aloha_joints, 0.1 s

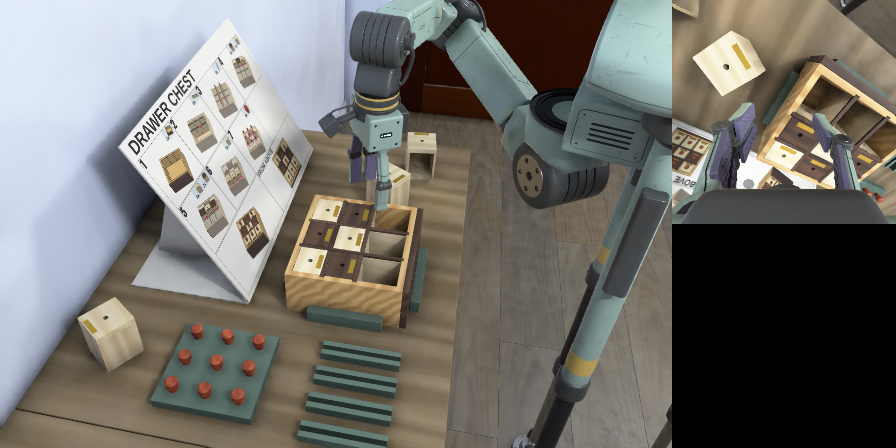R joints 43 105 -57 131 -56 102 51, 486 137 105, 0 1 -100, -71 70 1, 69. Torso joints 578. Base. Camera 170 885 720, 34 -68 -65, -89 -45 0
[0.759, 1.841, -0.988, 2.289, -0.976, 1.782, 0.888, 0.58, 0.578, 0.000, 0.000, 0.000]

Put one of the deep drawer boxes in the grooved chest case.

[0.938, 1.822, -0.957, 2.322, -0.950, 1.809, 0.461, 0.58, 0.578, 0.000, 0.000, 0.000]
